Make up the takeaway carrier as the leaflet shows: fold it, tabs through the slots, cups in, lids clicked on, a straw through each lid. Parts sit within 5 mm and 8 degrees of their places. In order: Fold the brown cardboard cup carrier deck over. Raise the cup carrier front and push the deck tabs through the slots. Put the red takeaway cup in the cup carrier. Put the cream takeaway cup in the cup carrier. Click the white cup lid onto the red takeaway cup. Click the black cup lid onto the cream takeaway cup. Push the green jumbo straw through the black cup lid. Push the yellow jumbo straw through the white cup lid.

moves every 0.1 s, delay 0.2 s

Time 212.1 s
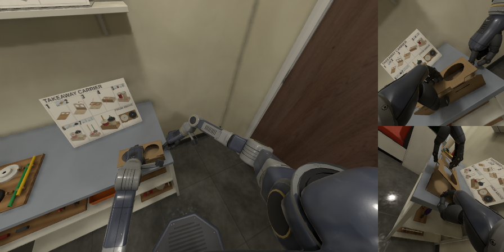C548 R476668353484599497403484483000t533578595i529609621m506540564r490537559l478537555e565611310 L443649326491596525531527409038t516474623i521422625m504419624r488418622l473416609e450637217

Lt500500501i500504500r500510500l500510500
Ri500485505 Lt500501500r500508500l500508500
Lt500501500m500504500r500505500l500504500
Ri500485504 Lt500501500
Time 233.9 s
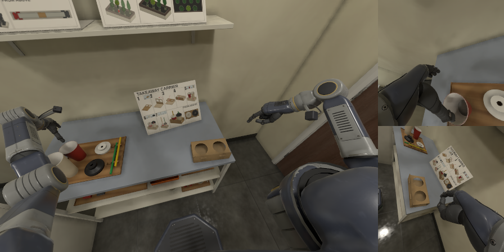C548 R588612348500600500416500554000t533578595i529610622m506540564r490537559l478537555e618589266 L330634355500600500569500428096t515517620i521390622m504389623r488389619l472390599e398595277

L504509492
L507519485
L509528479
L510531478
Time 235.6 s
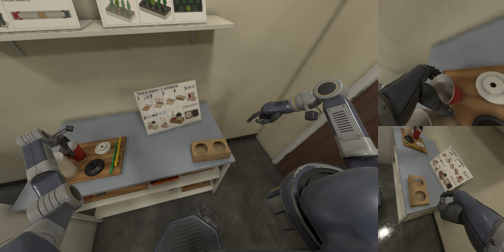C548 R588612348500600500416500554000t533578595i529610622m506540564r490537559l478537555e618589266 L335655346500600500569500428091t515507624i521401625m504402625r488400622l473403606e404611269

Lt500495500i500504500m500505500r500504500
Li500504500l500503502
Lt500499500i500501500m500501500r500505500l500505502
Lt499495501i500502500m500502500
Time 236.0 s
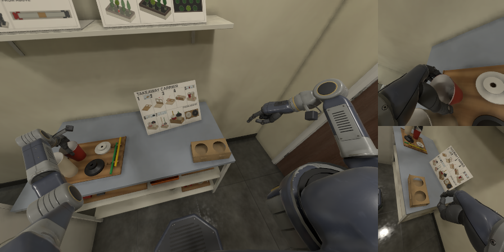C548 R588612348500600500416500554000t533578595i529610622m506540564r490537559l478537555e618589266 L335655346500600500569500428079t515502624i521407625m504407625r488408622l473405607e404611269

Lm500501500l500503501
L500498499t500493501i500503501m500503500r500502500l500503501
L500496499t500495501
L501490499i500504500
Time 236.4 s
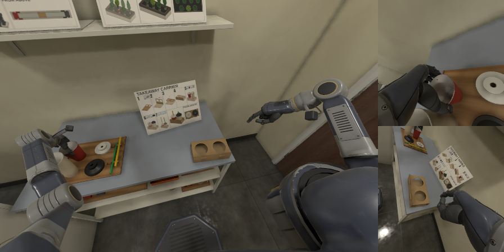C548 R588612348500600500416500554000t533578595i529610622m506540564r490537559l478537555e618589266 L335655346500600500569500428078t515500625i521407625m504407625r488412622l473410609e404611269

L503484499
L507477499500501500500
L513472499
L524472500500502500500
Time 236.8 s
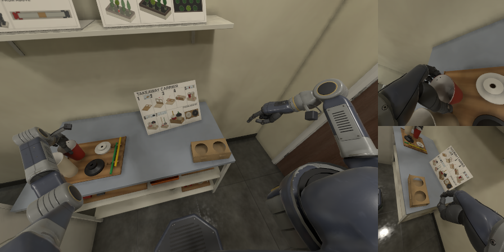C548 R588612348500600500416500554000t533578595i529610622m506540564r490537559l478537555e618589266 L336650346500600500569500428077t515501625i521409625m504408626r488413622l473412609e404612269

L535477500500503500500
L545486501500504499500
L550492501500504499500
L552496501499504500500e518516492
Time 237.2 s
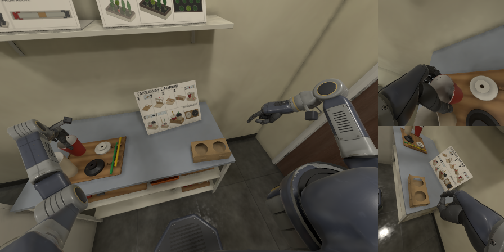C548 R588612348500600500416500554000t533578595i529610622m506540564r490537559l478537555e618589266 L348639346500600500566501425077t515500625i521409625m504408626r488413622l473412609e410617268

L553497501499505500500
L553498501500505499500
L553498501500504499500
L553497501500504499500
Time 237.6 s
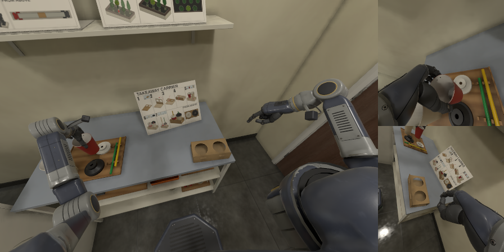C548 R588612348500600500416500554000t533578595i529610622m506540564r490537559l478537555e618589266 L370637347499600500561501421077t515500625i521409625m504408626r488413622l473412609e418624264

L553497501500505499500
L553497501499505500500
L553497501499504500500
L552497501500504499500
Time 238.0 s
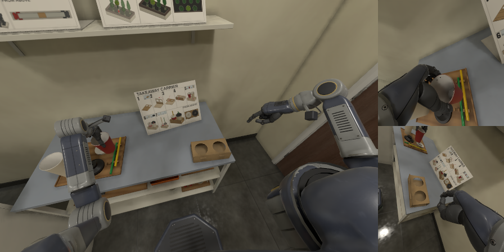C548 R588612348500600500416500554000t533578595i529610622m506540564r490537559l478537555e618589266 L394636347500600500556500417077t515500625i521409625m504408626r488413622l473412609e426628262

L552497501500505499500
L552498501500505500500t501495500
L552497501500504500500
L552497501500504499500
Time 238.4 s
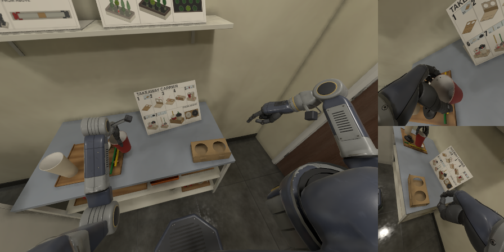C548 R588612348500600500416500554000t533578595i529610622m506540564r490537559l478537555e618589266 L417635348500600500550500414077t515500625i521409625m504408626r488413622l473412609e432630261

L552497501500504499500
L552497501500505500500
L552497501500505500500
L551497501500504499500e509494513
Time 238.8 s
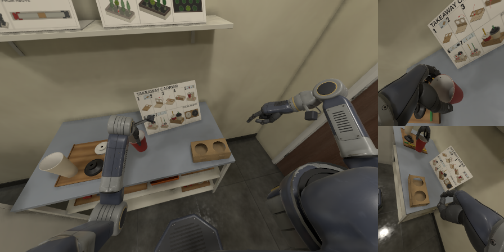C548 R588612348500600500416500554000t533578595i529610622m506540564r490537559l478537555e618589266 L440634349500600500545500411076t516499625i521409625m504408626r488413622l473412609e437629264

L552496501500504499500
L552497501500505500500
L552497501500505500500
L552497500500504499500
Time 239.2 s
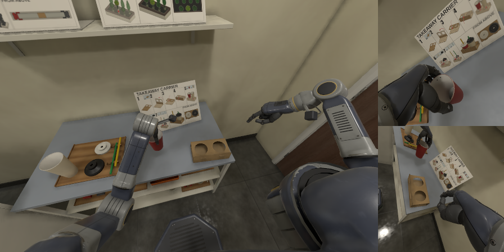C548 R588612348500600500416500554000t533578595i529610622m506540564r490537559l478537555e618589266 L463633349500600500539500408076t516499625i521409625m504408626r488413622l473412609e442627270

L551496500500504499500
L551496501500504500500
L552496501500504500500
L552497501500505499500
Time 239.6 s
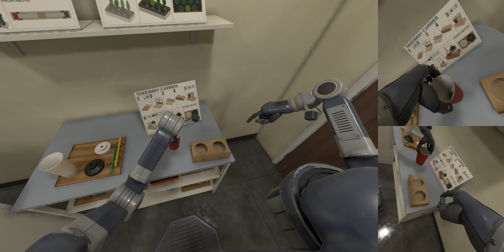C548 R587612348500600500416500554000t533578595i529610622m506540564r490537559l478537555e617589266 L486632350500600500533500406076t516499625i521409625m504408626r488413622l473412609e451622276

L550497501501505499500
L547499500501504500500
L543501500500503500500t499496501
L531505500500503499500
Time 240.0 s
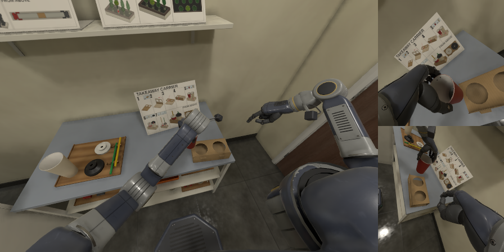C548 R587612348500600500416500554000t533578595i529610622m506540564r490537559l478537555e617589266 L508631351500600500527500404076t516499625i521409625m504408626r488413622l473412609e462615281

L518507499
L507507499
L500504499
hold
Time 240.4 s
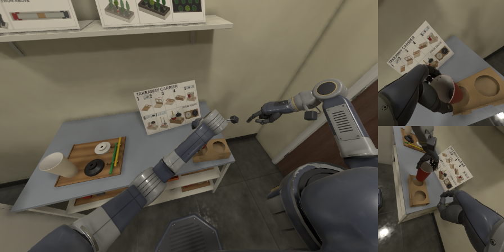C548 R587612348500600500416500554000t533578595i529610622m506540564r490537559l478537555e617589266 L520634351500600499523499403076t515500625i521409625m504408626r488413622l473412609e467613282

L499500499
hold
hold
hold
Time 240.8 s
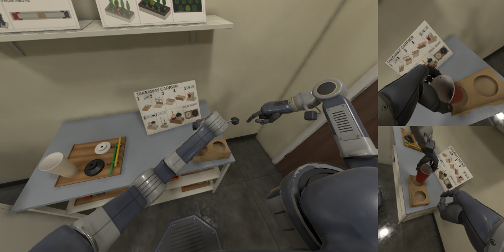C548 R587612348500600500416500554000t533578595i529610622m506540564r490537559l478537555e617589266 L521635351500600500523500403076t515500625i521409625m504408626r488413622l473412609e467613281

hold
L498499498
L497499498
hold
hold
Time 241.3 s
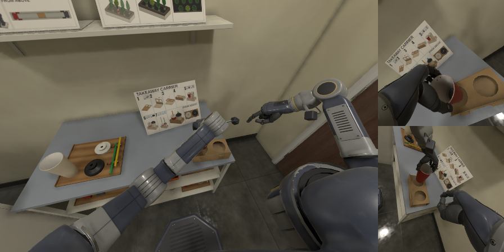C548 R587612348500600500416500554000t533578595i529610622m506540564r490537559l478537555e617589266 L520635351500600500523500403076t515500625i521409625m504408626r488413622l473412609e467613281

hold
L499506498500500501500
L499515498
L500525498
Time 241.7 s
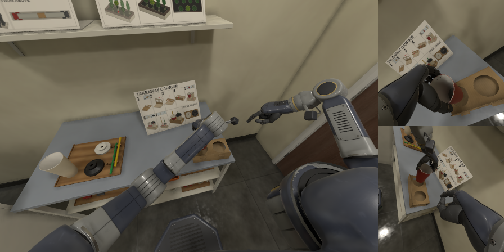C548 R587612348500600500416500554000t533578595i529610622m506540564r490537559l478537555e617589266 L520636351500600500523500403076t515500625i521409625m504408626r488413622l473412609e467614281

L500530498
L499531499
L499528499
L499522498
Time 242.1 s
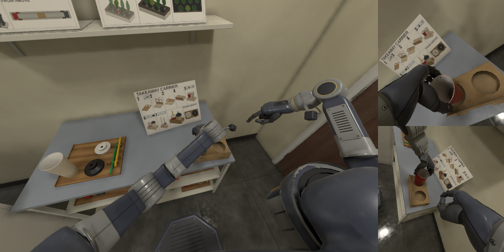C548 R587612348500600500416500554000t533578595i529610622m506540564r490537559l478537555e617589266 L520648351499600499523500403076t515500625i521409625m504408626r488413622l473412609e466617278

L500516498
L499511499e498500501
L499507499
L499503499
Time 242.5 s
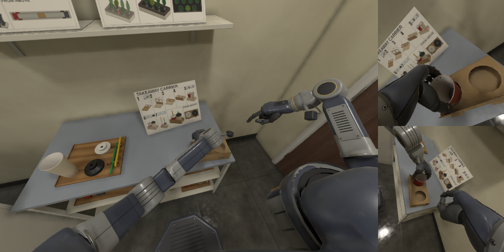C548 R587612348500600500416500554000t533578595i529610622m506540564r490537559l478537555e617589266 L520656350499600500523500403076t515500625i521409625m504408626r488413622l473412609e465619276

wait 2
Lt500497500i499502500
L499500499t500499500i500501500m500501500
Lt500501500i500499500m500499500r500499500l500499500
Lt500502500i500498500m500497500r500497500l500498499
Lt500503500i500496500m500496500r500496500l500497499
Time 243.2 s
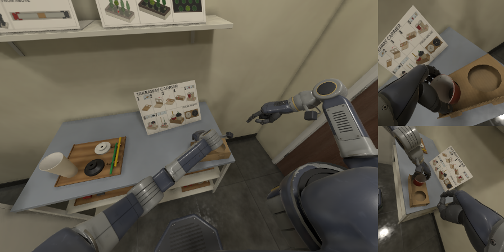C548 R587612348500600500416500554000t533578595i529610622m506540564r490537559l478537555e617589266 L520657351500600500523500403078t515501625i521408625m504408626r488413622l473411609e464619276

Lt500504500i500496500m500496500r500495500l500495498
Lt500511497i500490499m500487499r500483499l499486494
Lt500517493i500481494m500481495r500476495l499480489
Lr500482495l499484491
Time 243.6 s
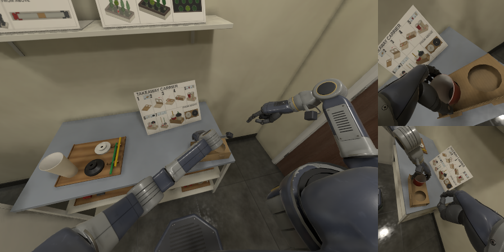C548 R587612348500600500416500554000t533578595i529610622m506540564r490537559l478537555e617589266 L520657351499600500523500403091t515507624i521401625m504400626r488404622l473406607e464619276

Lm500492496r500491496
Ll500496497
Ll499496497
hold
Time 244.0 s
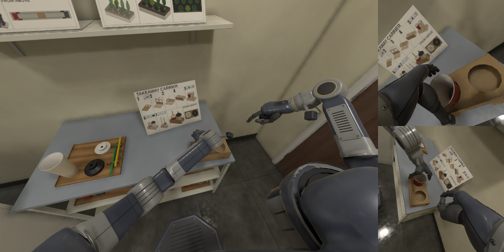C548 R587612348500600500416500554000t533578595i529610622m506540564r490537559l478537555e617589266 L520657351499600500523500403096t515521618i521386619m504385620r488385617l473391599e464619276

hold
L499497499
L499495499
L499493499l500499499
L495488498
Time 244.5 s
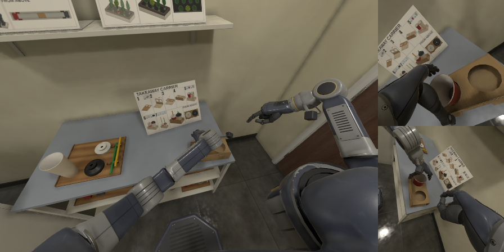C548 R587612348500600500416500554000t533578595i529610622m506540564r490537559l478537555e617589266 L520657351499600500523500403096t515521618i521385619m504385620r488385617l472389597e464619277

L489482497
L476480494500501500500
L463481492500502500500
L453485491500502500500
